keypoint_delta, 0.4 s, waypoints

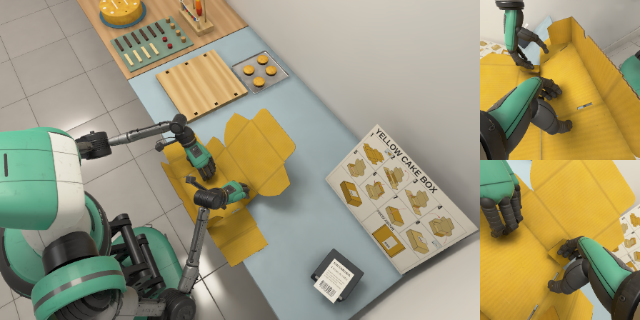R -36 1154 475, 5 100 -3, 68 -1 74, 62, tips 15 8 124, 22 84 126, 4 86 125, -13 86 121, -28 88 109. L -165 1188 607, 1 100 0, -65 0 76, 62, tips 15 -8 124, 21 -86 125, 4 -85 125, -12 -86 122, -27 -88 109. Base. Camera 1965, 0 88 48, 100 1 0

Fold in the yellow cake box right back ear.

R516488461472493497467505513t500500500i500502499m500500500r500501500l500500500 L503515500488496508494504502t500500500i500502500m498493502r500500500 B500500500
